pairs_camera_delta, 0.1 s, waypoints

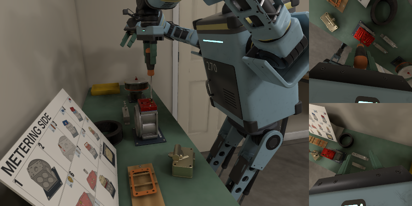R -146 -301 1007, -45 88 -15, -69 -24 68, 50. L -16 -161 745, 2 94 35, -57 -27 77, 29. Base. Camera 1276, -3 -94 -35

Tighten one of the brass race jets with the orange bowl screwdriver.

R: position x=-1 y=+0 z=-1 rotation rx=+0.2 ry=+0.0 rz=-0.5 | L: position x=+0 y=+2 z=+2 rotation rx=+0.6 ry=+23.9 rz=+8.8 grip=-18 | base forward=+0 left=+0 turn_left=+0.0
